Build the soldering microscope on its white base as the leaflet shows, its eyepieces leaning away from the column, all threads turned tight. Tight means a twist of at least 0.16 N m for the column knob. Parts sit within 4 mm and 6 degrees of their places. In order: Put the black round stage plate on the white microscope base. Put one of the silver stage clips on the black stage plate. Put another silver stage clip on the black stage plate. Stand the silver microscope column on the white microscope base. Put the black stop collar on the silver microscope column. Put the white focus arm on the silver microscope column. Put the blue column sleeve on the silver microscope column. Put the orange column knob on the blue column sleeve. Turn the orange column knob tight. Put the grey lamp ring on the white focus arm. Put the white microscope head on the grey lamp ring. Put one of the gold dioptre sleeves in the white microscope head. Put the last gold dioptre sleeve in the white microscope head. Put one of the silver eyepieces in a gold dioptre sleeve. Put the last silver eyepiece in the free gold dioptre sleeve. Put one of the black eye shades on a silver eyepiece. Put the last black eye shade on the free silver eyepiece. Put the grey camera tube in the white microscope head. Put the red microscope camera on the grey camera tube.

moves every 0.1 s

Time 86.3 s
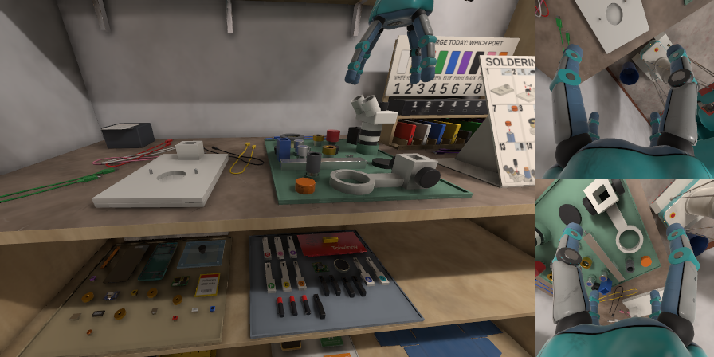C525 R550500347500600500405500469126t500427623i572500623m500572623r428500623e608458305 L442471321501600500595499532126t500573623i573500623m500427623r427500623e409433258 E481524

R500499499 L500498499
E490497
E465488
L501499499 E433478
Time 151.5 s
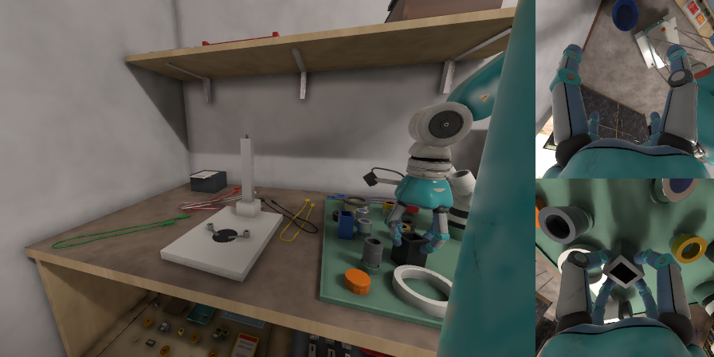C515 R569558337501600501599499514048t500468623i526500623m500530623r473500623e613453309 L392473220504600497543501590126t500573623i573500623m500427623r427500623e387452157 E451514

Rt500498500i507500500r494500500
Ri504500500
hold
hold
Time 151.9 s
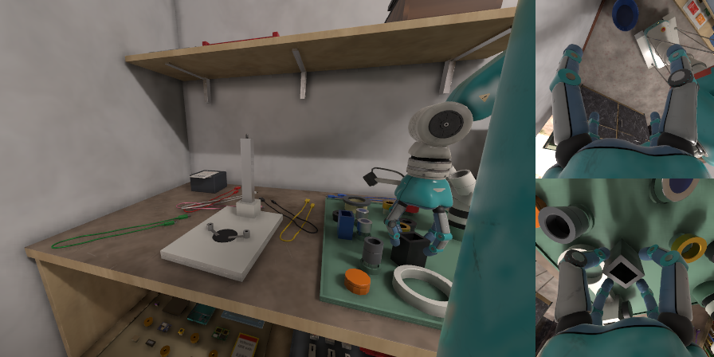C515 R569558337501600501599499514056t500465623i534500623m500535623r466500623e613453309 L392473220504600497543501590126t500573623i573500623m500427623r427500623e387452157 E451514

R501490500e504501492
R501482500500501500500t500496500i504500500m500504500r496500500e507499485
R500482499499504503500t500493500i507500500m500507500r492500500
R500485500499507507500r493500500
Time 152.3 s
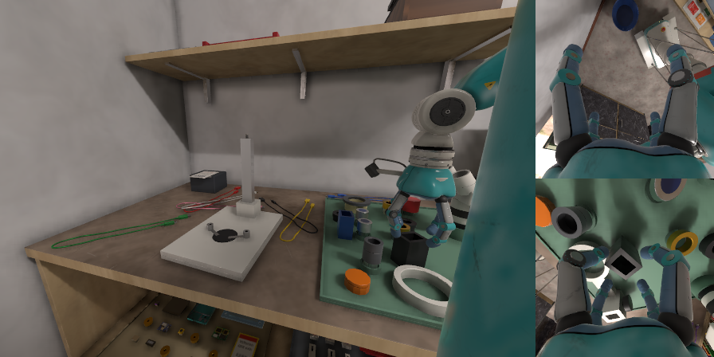C515 R569552337499600500599501511062t500462623i537500623m500537623r463500623e615453304 L392473220504600497543501590126t500573623i573500623m500427623r427500623e387452157 E451514

R501485501498511511500
R502484501496515514500
R504486501495516515500
R505489502495515514500e505499481
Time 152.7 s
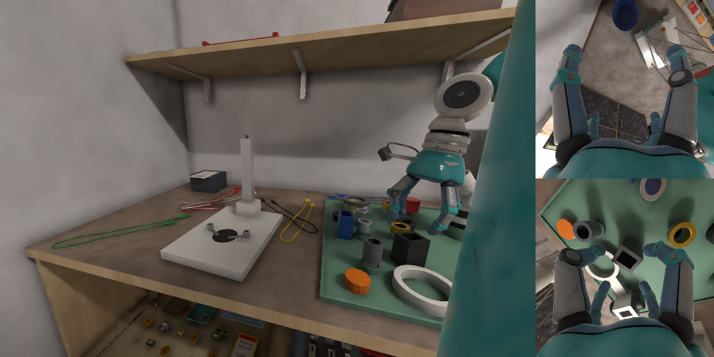C515 R570546337480598498598520490070t500458623i541500623m500541623r459500623e619452293 L392473220504600497543501590126t500573623i573500623m500427623r427500623e387452157 E451514

R506491503495513512500e500493489
R506494502494512511500e496489496
R505496501493514513500e496492499
R505498501491516515500e499498500
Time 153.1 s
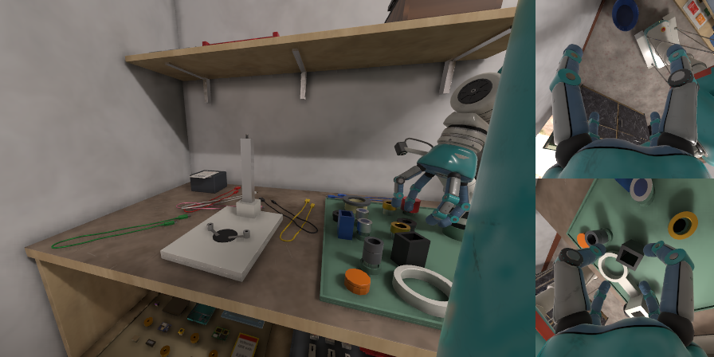C515 R571544338461592495588536469070t500458623i541500623m500541623r459500623e618449290 L392473220504600497543501590126t500573623i573500623m500427623r427500623e387452157 E451514

R503500501489516515500e501503503
R500503499489514515500e500504508
R498505498490512513500
R497506498491510510500e500505510
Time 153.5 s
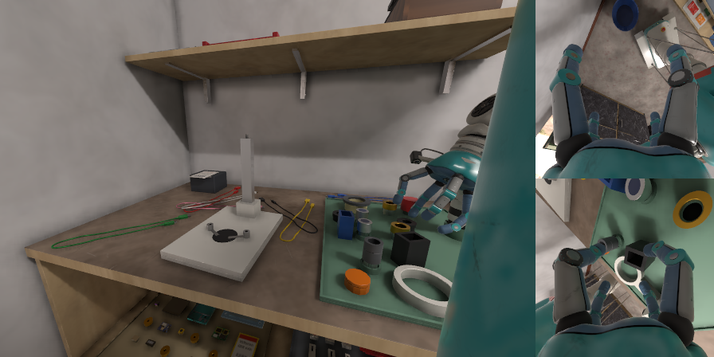C515 R571545337441580492570546446070t500458623i541500623m500541623r459500623e619451292 L392473220504600497543501590126t500573623i573500623m500427623r427500623e387452157 E451514

R497505498493507507500e498503511
R498504498496504505500e498502509
R499502499498502503500
R500500499
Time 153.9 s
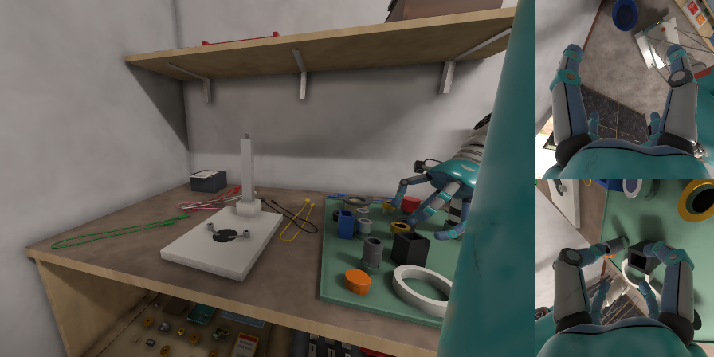C515 R570547337434575491562547437070t500458623i541500623m500541623r459500623e618452296 L392473220504600497543501590126t500573623i573500623m500427623r427500623e387452157 E451514

hold
hold
R500508499e498501509
R499518498500499499500e495504519
